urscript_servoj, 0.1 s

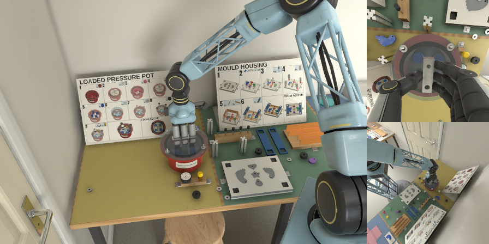R joints 56 49 48 107 -50 48 -111, 660 -229 135, -1 0 -100, -64 77 0, 19, tips 0 -22 175, 30 20 178, 0 20 178, -30 20 177. Torso joints 559. Camera 137 536 974, 43 -64 -64, -85 -53 -4
servoj([0.9709, 0.8622, 0.8349, 1.8592, -0.8670, 0.8394, -1.9435])
rq_move(224)
set_thumb([0.000, -0.022, 0.175])
set_index([0.030, 0.020, 0.178])
set_middle([0.000, 0.020, 0.178])
set_ring([-0.030, 0.020, 0.177])
set_torso([0.559])

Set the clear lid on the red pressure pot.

rq_move(222)
set_index([0.030, 0.021, 0.178])
set_middle([0.000, 0.021, 0.178])
set_ring([-0.030, 0.021, 0.177])
